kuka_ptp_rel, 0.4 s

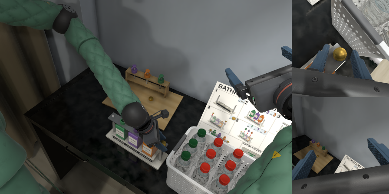R joints 1 36 40 126 -84 78 -55, 582 -511 629, 71 67 -21, 68 -59 43, 110. L joints 64 3 -110 96 27 -56 -108, 569 -327 144, 37 -42 -83, -71 -70 4, 46. Torso joints 910. Base. Camera 129 -574 896, 55 44 -71, 66 -75 5

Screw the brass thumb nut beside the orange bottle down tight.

R: PTP_REL {A1 -0.01, A2 -0.02, A3 0.03, A4 -0.07, A5 0.04, A6 0.02, A7 -0.07}
L: PTP_REL {A1 -6.55, A2 -1.44, A3 11.45, A4 -4.59, A5 13.89, A6 -13.51, A7 20.53}
